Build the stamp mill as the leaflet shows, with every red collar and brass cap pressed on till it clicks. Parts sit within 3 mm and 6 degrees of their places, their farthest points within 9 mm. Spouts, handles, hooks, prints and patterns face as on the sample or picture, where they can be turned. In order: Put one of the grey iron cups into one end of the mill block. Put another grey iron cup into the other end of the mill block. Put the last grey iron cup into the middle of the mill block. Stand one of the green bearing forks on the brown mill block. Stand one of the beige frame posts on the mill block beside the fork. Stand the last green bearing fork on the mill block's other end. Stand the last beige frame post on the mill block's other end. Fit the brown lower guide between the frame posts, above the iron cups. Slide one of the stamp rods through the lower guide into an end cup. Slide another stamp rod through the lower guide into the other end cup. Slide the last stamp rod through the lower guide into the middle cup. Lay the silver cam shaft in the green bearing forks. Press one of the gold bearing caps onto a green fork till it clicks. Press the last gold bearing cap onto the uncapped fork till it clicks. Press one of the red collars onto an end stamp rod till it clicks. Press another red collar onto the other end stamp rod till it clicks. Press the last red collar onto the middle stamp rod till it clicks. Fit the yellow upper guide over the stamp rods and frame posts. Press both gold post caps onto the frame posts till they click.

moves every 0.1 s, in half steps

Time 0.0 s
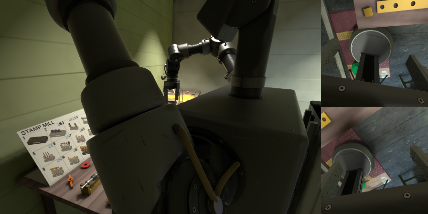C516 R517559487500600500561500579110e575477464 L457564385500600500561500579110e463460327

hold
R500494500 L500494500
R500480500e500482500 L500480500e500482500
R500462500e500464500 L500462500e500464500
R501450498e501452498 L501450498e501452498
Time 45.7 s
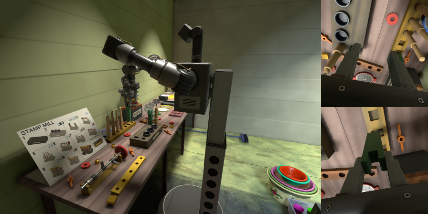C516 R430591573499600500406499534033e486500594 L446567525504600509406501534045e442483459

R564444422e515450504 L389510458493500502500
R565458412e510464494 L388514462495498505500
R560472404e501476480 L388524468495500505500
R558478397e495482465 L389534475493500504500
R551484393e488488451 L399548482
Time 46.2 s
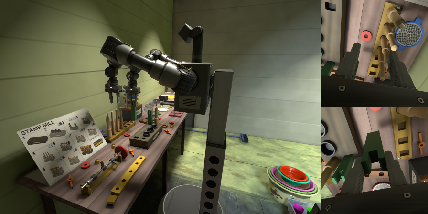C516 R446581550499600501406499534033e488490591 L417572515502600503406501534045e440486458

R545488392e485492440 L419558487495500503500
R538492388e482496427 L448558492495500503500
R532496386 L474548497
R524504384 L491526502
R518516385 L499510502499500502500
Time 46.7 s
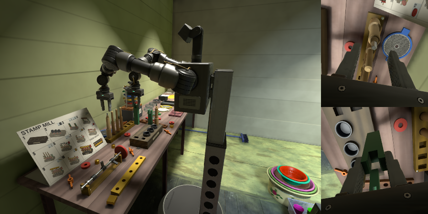C516 R455579521500600501406499534033e483490572 L404584513501600500406501534045e439495465

R511534395 L502500501
R506548415
R502550445
R499542471
R500524492
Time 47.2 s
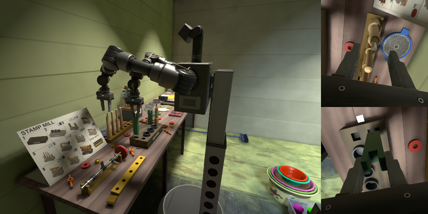C516 R457590502500600501406500534033e480499554 L404584513500600500406500534045e439495465

hold
hold
hold
R499510498 L502516501
R498520499 L502532501
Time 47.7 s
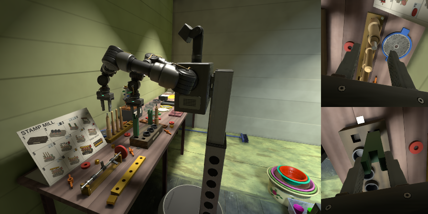C516 R457592502499600500406499534033e480500554 L404585513500600500406500534045e438496465

R500526500 L502544501
R500526500e498512493 L500548500
R500532500 L500550500
R500540500 L500550500
R500542500 L500548500
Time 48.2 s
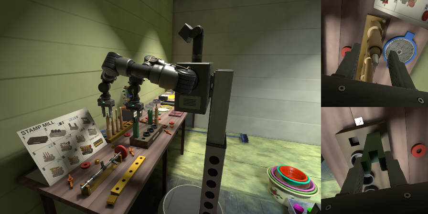C516 R456599502499600500406499534033e479505553 L405598513500600500406500534045e437504466

R500536500 L498546501
R500516500 L498536499
R500502500 L500524500
R500500500 L500512500
hold
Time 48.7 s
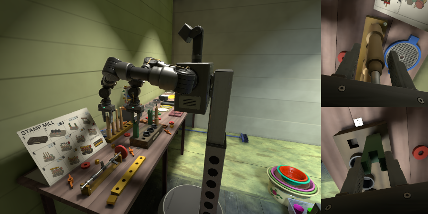C516 R456602502499600500406499534033e479507553 L404606513500600500406500534045e436509467

hold
R500500500500500500513 L500498500500500500460
L500500500500500500460
L500500500500500500460
L500500500500500500460
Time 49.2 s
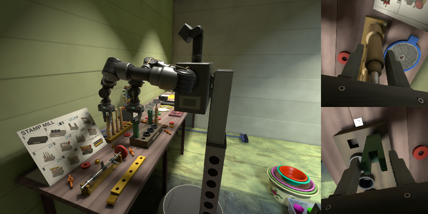C516 R456602502500600500406499534046e479507553 L404606513500600500406500534028e436509467

L500500500500500500472
hold
R499496502 L502496501
R500482500 L502480501
R500466500 L500462500
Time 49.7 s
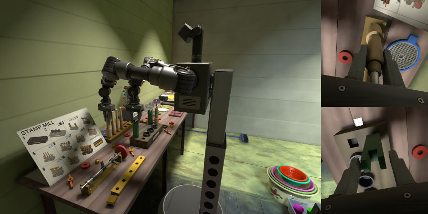C516 R456600502500600500406499534046e479506553 L404603514500600500406500534024e436508466

R502460501 L500456500
R504466501 L502462499
R502480501 L500478500
L500492500
hold
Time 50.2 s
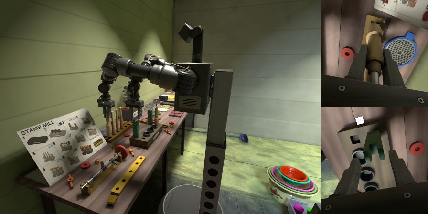C516 R456594502499600500406499534046e479502554 L404597513500600500406500534024e437504466

hold
R500476506500492500500
R501452521500484500500 L502494501
R499442551500474500500e513444545 L506474500
R499450581500468500518 L515450498
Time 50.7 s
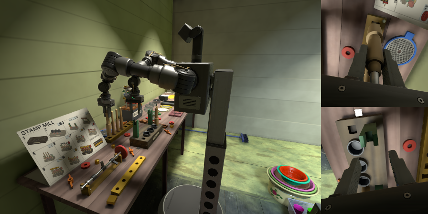C516 R456585509499600501402499521046e481495558 L405594513500600500406500534024e437502465

R502466602500464500500 L537428493
R504484609501464498500 L559418487
R508498610501464498500 L577420481
R513508609500464500500 L585426477
R518518610502464501500e527492592 L587426475
